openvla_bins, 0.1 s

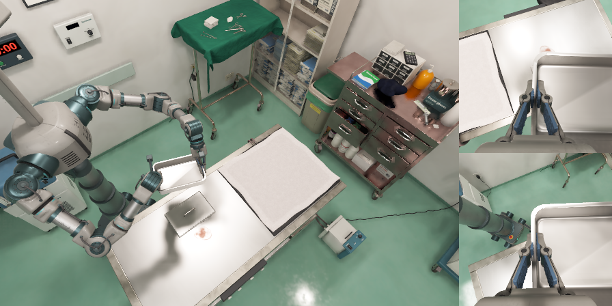R -352 110 1304, -19 -2 98, 96 -23 17, 3. L -129 83 1321, 14 90 41, -96 23 -16, 3. Base. Camera 1453, 2 -54 -84

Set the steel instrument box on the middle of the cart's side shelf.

128 128 128 128 128 128 0 128 128 128 128 128 128 0 132 152 130
